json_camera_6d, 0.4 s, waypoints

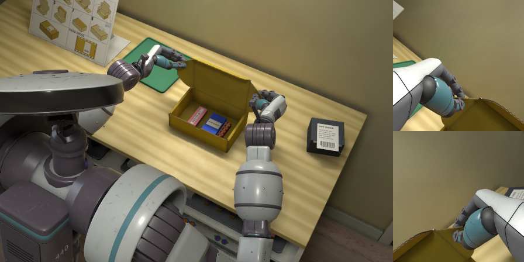R 218 -121 1631, -36 -39 85, 92 -28 26, 0, tips 21 48 152, 29 65 154, 6 67 155. L -55 -249 1718, 89 18 43, 14 78 -62, 0, tips 21 -48 153, 30 -66 154, 5 -67 155. Base. Camera 2206, 3 -63 -78
{"right": {"position": [0.218, -0.121, 1.631], "rotation": [-0.136, -0.876, -0.463, 0.923, -0.282, 0.262], "gripper": 0.000, "thumb": [0.021, 0.048, 0.152], "index": [0.029, 0.065, 0.154], "middle": [0.006, 0.067, 0.155]}, "left": {"position": [-0.055, -0.249, 1.718], "rotation": [0.442, -0.606, -0.661, 0.143, 0.775, -0.615], "gripper": 0.000, "thumb": [0.021, -0.048, 0.153], "index": [0.030, -0.066, 0.154], "middle": [0.005, -0.067, 0.155]}, "base": [0.000, 0.000, 0.000]}

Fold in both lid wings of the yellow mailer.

{"right": {"position": [0.193, -0.121, 1.630], "rotation": [-0.009, -0.921, -0.390, 0.996, -0.043, 0.079], "gripper": 0.000, "thumb": [0.023, 0.063, 0.146], "index": [0.029, 0.056, 0.150], "middle": [0.007, 0.058, 0.151]}, "left": {"position": [-0.043, -0.228, 1.707], "rotation": [0.456, -0.713, -0.533, 0.440, 0.701, -0.561], "gripper": 0.000, "thumb": [0.023, -0.065, 0.147], "index": [0.030, -0.056, 0.150], "middle": [0.006, -0.056, 0.150]}, "base": [0.000, 0.000, 0.000]}
